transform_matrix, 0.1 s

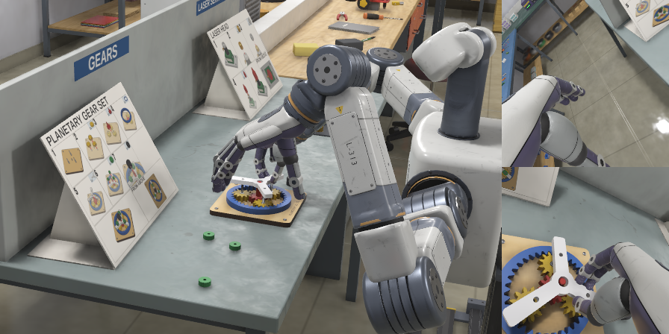R 474 -229 69, 5 3 -100, 87 -49 3, 14, tips 15 32 124, 24 61 125, 6 61 125, -11 43 56, -22 42 51. L 322 457 339, 0 0 -100, -100 0 0, 96, tips 15 12 123, 21 -106 124, 4 -106 125, -13 -107 122, -28 -104 102. Camera 42 1581 828, 24 -90 -37, -96 -27 5
right matrix: 0.491 0.870 0.047 0.474 0.870 -0.493 0.029 -0.229 0.048 0.027 -0.998 0.069; gripper: 0.014; thumb: 0.015 0.032 0.124; index: 0.024 0.061 0.125; middle: 0.006 0.061 0.125; ring: -0.011 0.043 0.056; little: -0.022 0.042 0.051
left matrix: 0.001 -1.000 -0.001 0.322 -1.000 -0.001 -0.001 0.457 0.001 0.001 -1.000 0.339; gripper: 0.096; thumb: 0.015 0.012 0.123; index: 0.021 -0.106 0.124; middle: 0.004 -0.106 0.125; ring: -0.013 -0.107 0.122; little: -0.028 -0.104 0.102

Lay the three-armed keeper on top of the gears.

right matrix: 0.491 0.870 0.047 0.474 0.870 -0.493 0.029 -0.229 0.049 0.027 -0.998 0.060; gripper: 0.000; thumb: 0.016 0.054 0.116; index: 0.022 0.050 0.121; middle: 0.006 0.049 0.120; ring: -0.010 0.043 0.056
